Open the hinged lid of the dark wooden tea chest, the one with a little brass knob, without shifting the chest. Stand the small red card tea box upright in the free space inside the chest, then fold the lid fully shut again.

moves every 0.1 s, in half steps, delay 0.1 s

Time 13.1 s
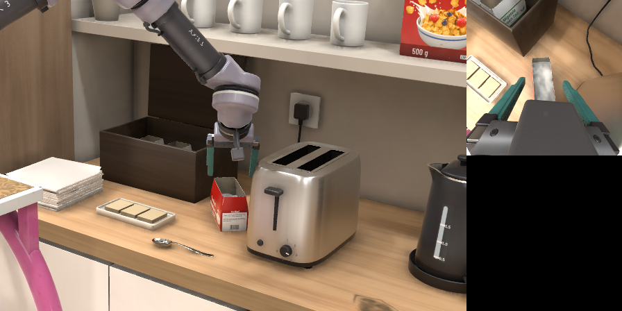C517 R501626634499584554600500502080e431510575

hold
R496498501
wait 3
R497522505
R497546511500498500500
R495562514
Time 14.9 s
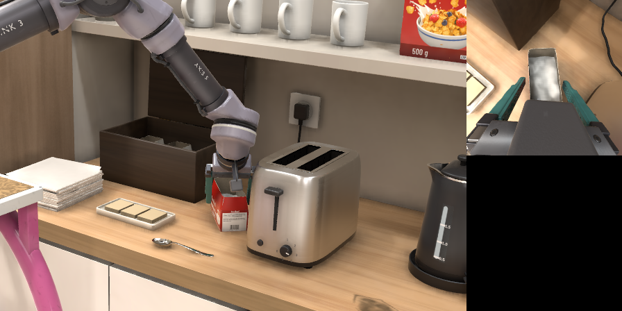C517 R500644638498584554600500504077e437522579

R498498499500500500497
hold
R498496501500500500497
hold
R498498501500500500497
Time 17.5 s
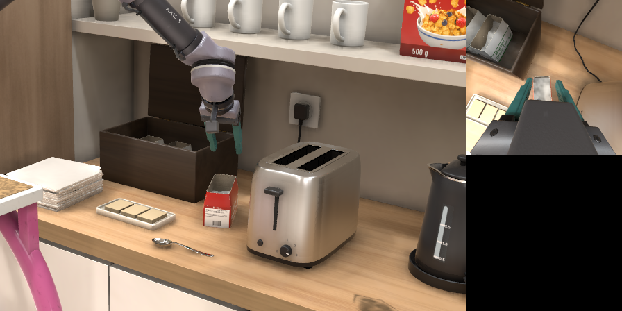C517 R498618651513584552597500475049e420504586

R498496499500500500497
hold
R498498501500500500497
hold
R498498499500500500497
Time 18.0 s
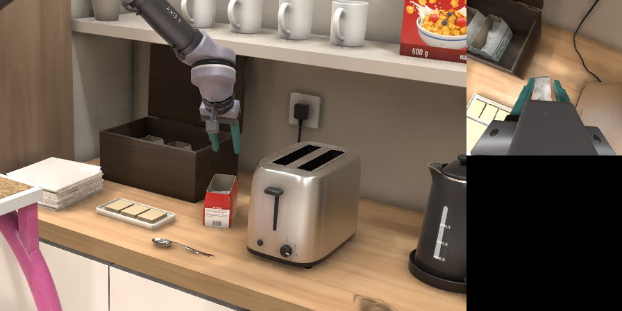C517 R498618651513584552597500475040e420504586

hold
R498496499500500500497
hold
R498498501499500498497
hold
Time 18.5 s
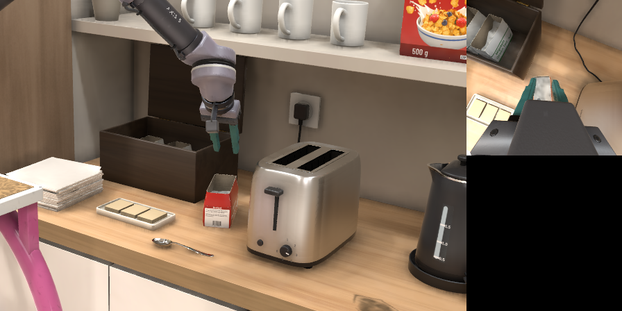C517 R498617651513584552597501475034e420504586

R498498501500500500497
hold
R498496499500500500497
hold
R498498499500500500497
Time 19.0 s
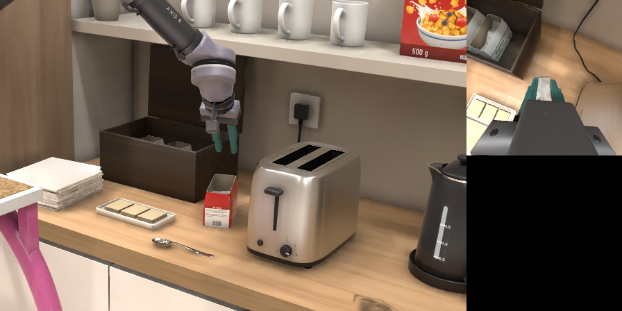C517 R498618651514584552597500475025e420504586

R498498501
R498498501502500499497
hold
R498496499500500500497
hold
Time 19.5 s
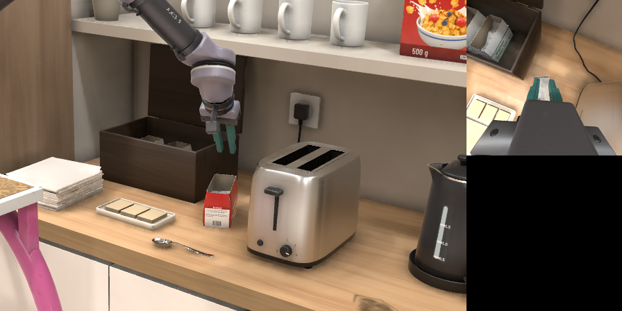C517 R498618651514584553597500475019e420504585

R498498499500500500497
hold
R498498501500500500497
hold
R498498499499500498497
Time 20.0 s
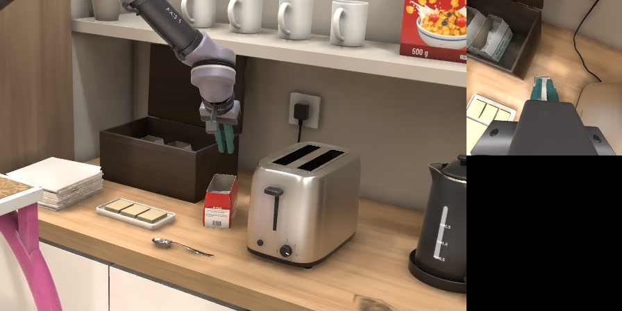C517 R498618651513584553597500475009e420504585

hold
R497498497500500500540
R494508485500496500540
R492520469500490500540
R488526458500488500540
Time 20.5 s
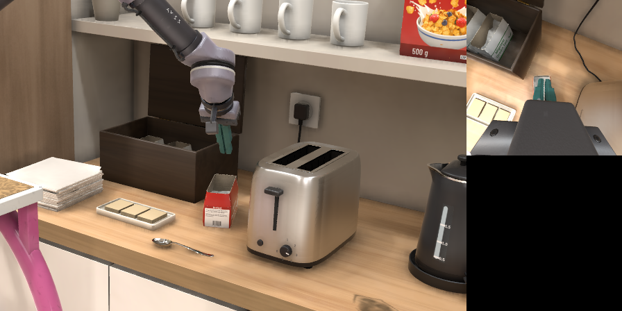C517 R498619649513584552597500476002e420504585

R486530456502486499540
R488526462502488499540
R491520467500490500500
R493508483
hold
